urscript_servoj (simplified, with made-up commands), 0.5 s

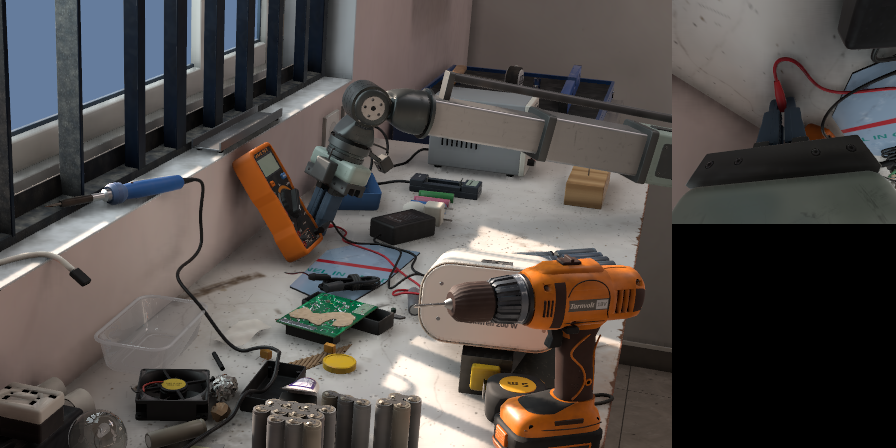R joints -33 100 175 186 0 -80 -30, 821 508 20, 29 19 -94, -87 46 -18, 9. Camera 292 2182 605, 27 -91 -31, -95 -30 5
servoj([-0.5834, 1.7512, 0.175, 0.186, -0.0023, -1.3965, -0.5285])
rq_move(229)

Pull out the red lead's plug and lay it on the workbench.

servoj([-0.5841, 1.7508, 0.175, 0.186, -0.0029, -1.3963, -0.5276])
rq_move(183)
